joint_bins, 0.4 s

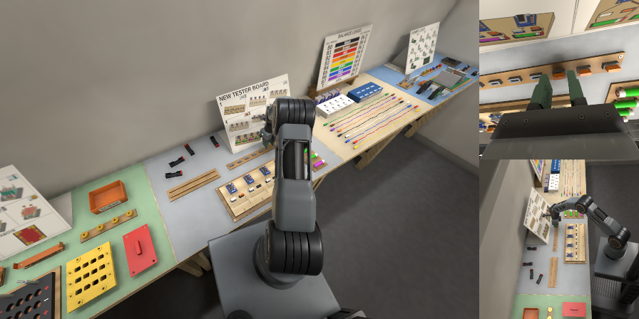R joints 22 55 78 0 46 -35, 567 -209 46, 1 0 -100, 21 -98 0, 29. Torso joints 526. Base. Head -19 53. Camera 10 142 746, 57 -20 -80, -32 -95 0

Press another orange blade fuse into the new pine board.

128 135 126 128 124 128 79 128 128 128 128 128 128
